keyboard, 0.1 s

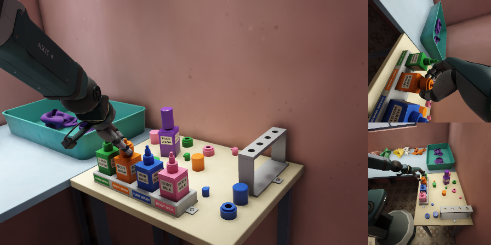R -175 351 782, 48 85 23, -43 0 90, 33, tips 15 22 124, 24 70 125, 6 70 125. Base. Camera 1269, -3 35 93, 100 7 0

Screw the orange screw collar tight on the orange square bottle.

> k1 e4 j4 x15 thumb 1 -2 0 index -1 3 0 middle 1 2 1
